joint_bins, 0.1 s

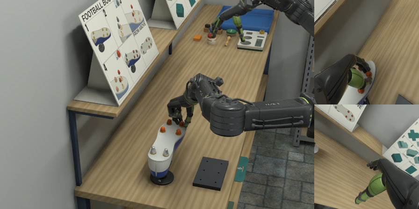R joints 102 52 -66 112 -103 99 -124, 469 -214 361, 0 0 -100, 100 0 0, 96, tips 15 -12 123, 21 106 124, 4 106 125, -13 107 122, -28 104 102. L joints 96 42 -103 105 66 -52 47, 530 110 142, 0 0 -100, -90 44 0, 17, tips 15 -31 124, 23 -63 125, 6 -63 125, -10 -41 63, -22 -39 55. Torso joints 407. Base. Camera 21 1531 1074, 34 -80 -49, -92 -39 0

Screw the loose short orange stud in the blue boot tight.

128 128 128 128 128 128 128 255 128 128 128 128 128 128 128 128 128 128 128 128 128 128 128 127 119 130 129 117 101 171 46 128 128 128 128 128 128 128 128 128 128 128 129 128 128 128 128 128 128 128
